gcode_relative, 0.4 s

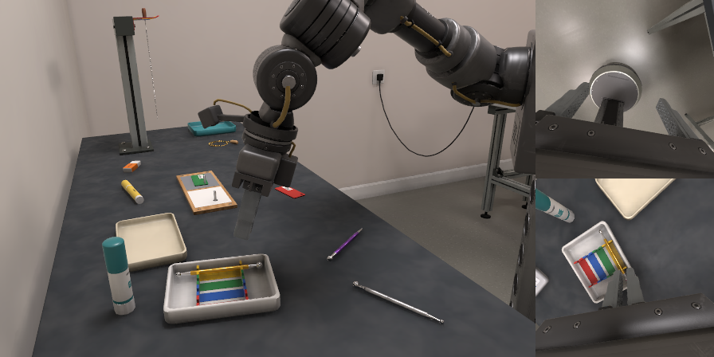R 610 -531 70, 12 -26 -96, -95 -30 -4, 9. L 387 -12 159, 0 0 -100, 0 -100 0, 110. Camera 1071 -266 330, -84 -41 -34, -43 90 -4

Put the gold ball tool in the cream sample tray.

T1 G91 G1 X20.1 Y-7.4 Z-8.1 A-1.9 B1.6 C13.8 S9.3
